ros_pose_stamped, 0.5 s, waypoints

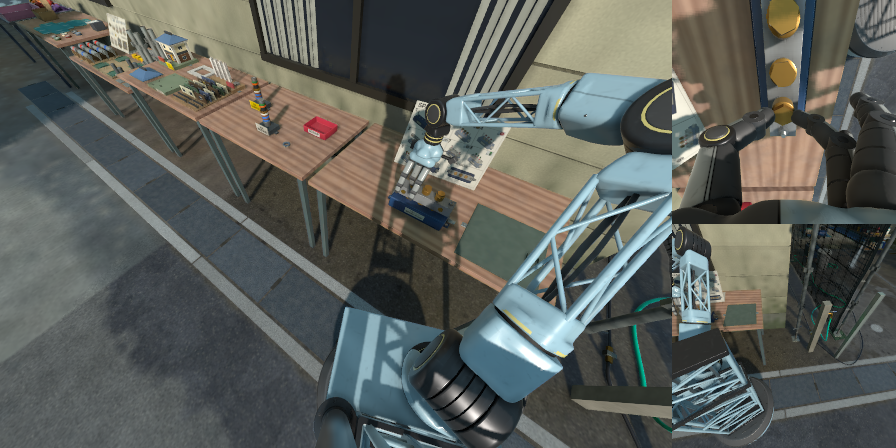R 738 58 988, -1 1 -100, -90 44 1, 21, tips 0 -24 176, 30 94 176, 0 20 178, -30 94 177. Base. Camera 10 220 1626, 56 13 -82, 23 -97 0
pose: {position: {x: 0.7384, y: 0.0576, z: 0.9881}, orientation: {x: 0.529, y: -0.848, z: -0.006, w: 0.002}}
gripper: {position: 0.0208}
thumb: {thumb_x: 0.0000, thumb_y: -0.0245, thumb_z: 0.1756}
index: {index_x: 0.0303, index_y: 0.0941, index_z: 0.1762}
middle: {middle_x: 0.0000, middle_y: 0.0196, middle_z: 0.1778}
ring: {ring_x: -0.0303, ring_y: 0.0944, ring_z: 0.1767}
base: {forward: 0.0000, left: 0.0000, turn_left: 0.000}

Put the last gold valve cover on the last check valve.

pose: {position: {x: 0.7402, y: 0.0581, z: 0.9879}, orientation: {x: 0.080, y: -0.997, z: -0.002, w: 0.005}}
gripper: {position: 0.0063}
thumb: {thumb_x: 0.0000, thumb_y: -0.0097, thumb_z: 0.1703}
index: {index_x: 0.0303, index_y: 0.0949, index_z: 0.1762}
middle: {middle_x: 0.0000, middle_y: -0.0042, middle_z: 0.1680}
ring: {ring_x: -0.0303, ring_y: 0.0944, ring_z: 0.1768}
